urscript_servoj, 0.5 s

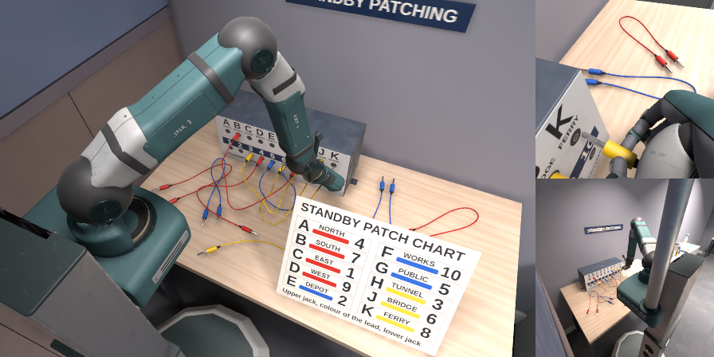R joints 32 58 108 -18 78, 554 -266 131, 58 33 -74, -3 -91 -42, 3, tips 20 33 107, 18 57 108, 6 46 61. Torso joints 792. Base. Camera -150 -433 963, 58 30 -76, 42 -91 -5
servoj([0.5582, 1.0201, 1.8830, -0.3213, 1.3658])
rq_move(247)
set_thumb([0.020, 0.033, 0.107])
set_index([0.018, 0.057, 0.108])
set_middle([0.006, 0.046, 0.061])
set_torso([0.792])
set_base([0.000, 0.000, 0.0000])

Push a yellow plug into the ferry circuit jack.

servoj([0.5589, 1.0237, 1.8504, -0.2610, 1.2709])
rq_move(255)
set_thumb([0.020, 0.042, 0.103])
set_index([0.020, 0.046, 0.101])
set_middle([0.006, 0.046, 0.062])
set_base([0.000, 0.000, -0.0001])
